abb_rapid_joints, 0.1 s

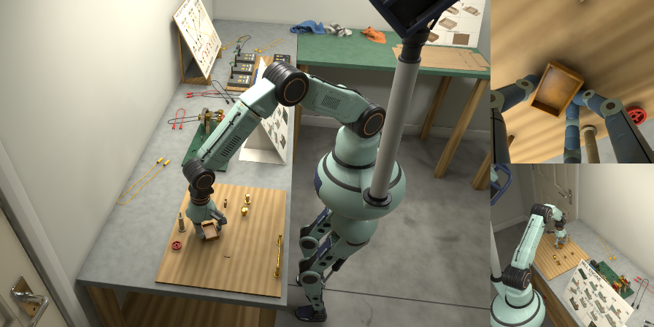R joints -35 50 81 -4 45 10, 475 346 887, 0 0 -100, 89 46 0, 30, tips 0 -53 147, 7 4 147, -6 4 147. Torso joints 314. Base. Camera 266 1120 1853, 8 -76 -65, -99 -12 3
MoveAbsJ [-35.4,49.5,81.5,-3.8,45.0,10.4], vmax, fine, tool0;
g_MoveTo 29.8;
Set_thumb [0.0,-53.3,146.8];
Set_index [7.2,4.0,147.2];
Set_middle [-6.1,3.8,147.4];
Set_torso [313.7];
Set_base [0.0,0.0,0.0];

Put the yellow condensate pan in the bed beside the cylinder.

g_MoveTo 12.7;
Set_thumb [0.0,-41.2,145.8];
Set_index [-5.9,-3.1,138.1];
Set_middle [6.9,-4.2,137.9];
Set_base [-0.2,0.0,0.0];
